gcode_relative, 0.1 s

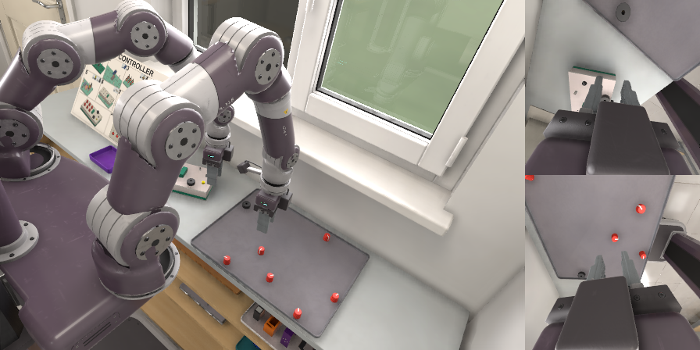R 404 -222 858, 1 2 -100, -97 -25 -1, 32. L 457 7 839, -1 1 -100, -90 -44 0, 36. Base. Camera -137 -519 1507, 66 41 -63, 60 -79 13

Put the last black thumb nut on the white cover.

T1 G91 G1 X-0.7 Y-3.3 Z-0.3 A-0.3 B0.3 C0.7 S32.1
T2 G91 G1 X12.4 Y-24.2 Z-3.3 A0.4 B-0.1 C-5.3 S35.7
